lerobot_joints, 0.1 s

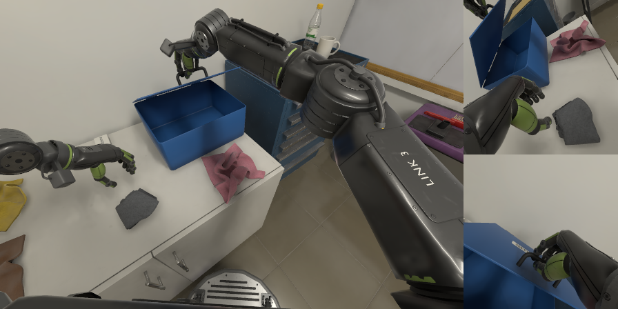R joints 101 -10 -89 40 83 -41 17, 668 183 319, 28 21 -94, 72 60 35, 0, tips 17 41 123, 28 51 124, 5 52 123, -12 54 121, -26 53 109. L joints 64 97 -70 128 87 -47 3, 370 338 153, 0 0 -100, -87 50 0, 40, tips 15 -19 124, 21 -74 125, 4 -74 125, -13 -75 122, -27 -77 109. Torso joints 389. Base. Head 3 49. Camera 102 8 575, 66 3 -75, 5 -100 0
{"right_j1.pos": 101.0, "right_j2.pos": -9.6, "right_j3.pos": -89.3, "right_j4.pos": 40.3, "right_j5.pos": 82.5, "right_j6.pos": -41.2, "right_j7.pos": 16.9, "right_grip.pos": 0, "right_thumb_x.pos": 17.4, "right_thumb_y.pos": 40.8, "right_thumb_z.pos": 122.7, "right_index_x.pos": 28.1, "right_index_y.pos": 51.2, "right_index_z.pos": 123.6, "right_middle_x.pos": 4.6, "right_middle_y.pos": 52.4, "right_middle_z.pos": 122.9, "right_ring_x.pos": -11.8, "right_ring_y.pos": 54.4, "right_ring_z.pos": 120.8, "right_little_x.pos": -25.7, "right_little_y.pos": 53.5, "right_little_z.pos": 109.4, "left_j1.pos": 64.3, "left_j2.pos": 96.8, "left_j3.pos": -69.8, "left_j4.pos": 128.2, "left_j5.pos": 86.9, "left_j6.pos": -47.1, "left_j7.pos": 2.7, "left_grip.pos": 41, "left_thumb_x.pos": 14.9, "left_thumb_y.pos": -19.4, "left_thumb_z.pos": 124.3, "left_index_x.pos": 21.4, "left_index_y.pos": -74.0, "left_index_z.pos": 125.2, "left_middle_x.pos": 3.7, "left_middle_y.pos": -74.2, "left_middle_z.pos": 125.2, "left_ring_x.pos": -12.6, "left_ring_y.pos": -74.6, "left_ring_z.pos": 121.7, "left_little_x.pos": -27.5, "left_little_y.pos": -76.6, "left_little_z.pos": 109.3, "t1.pos": 389.2, "forward.pos": 0.0, "left.pos": 0.0, "turn_left.pos": 0.0, "pan.pos": 2.8, "tilt.pos": 48.7}

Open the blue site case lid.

{"right_j1.pos": 101.1, "right_j2.pos": -9.1, "right_j3.pos": -89.3, "right_j4.pos": 41.1, "right_j5.pos": 82.4, "right_j6.pos": -41.1, "right_j7.pos": 17.5, "right_grip.pos": 0, "right_thumb_x.pos": 18.7, "right_thumb_y.pos": 67.9, "right_thumb_z.pos": 109.1, "right_index_x.pos": 19.7, "right_index_y.pos": 37.1, "right_index_z.pos": 116.1, "right_middle_x.pos": 4.7, "right_middle_y.pos": 48.0, "right_middle_z.pos": 120.4, "right_ring_x.pos": -11.5, "right_ring_y.pos": 50.2, "right_ring_z.pos": 119.1, "right_little_x.pos": -26.9, "right_little_y.pos": 53.5, "right_little_z.pos": 109.4, "left_j1.pos": 64.3, "left_j2.pos": 96.9, "left_j3.pos": -69.8, "left_j4.pos": 128.4, "left_j5.pos": 86.9, "left_j6.pos": -47.0, "left_j7.pos": 2.7, "left_grip.pos": 41, "left_thumb_x.pos": 14.9, "left_thumb_y.pos": -19.2, "left_thumb_z.pos": 124.3, "left_index_x.pos": 21.3, "left_index_y.pos": -73.2, "left_index_z.pos": 125.2, "left_middle_x.pos": 3.8, "left_middle_y.pos": -73.3, "left_middle_z.pos": 125.1, "left_ring_x.pos": -12.6, "left_ring_y.pos": -73.9, "left_ring_z.pos": 121.7, "left_little_x.pos": -27.4, "left_little_y.pos": -76.4, "left_little_z.pos": 109.3, "t1.pos": 389.3, "forward.pos": 0.0, "left.pos": 0.0, "turn_left.pos": 0.0, "pan.pos": 2.7, "tilt.pos": 48.7}
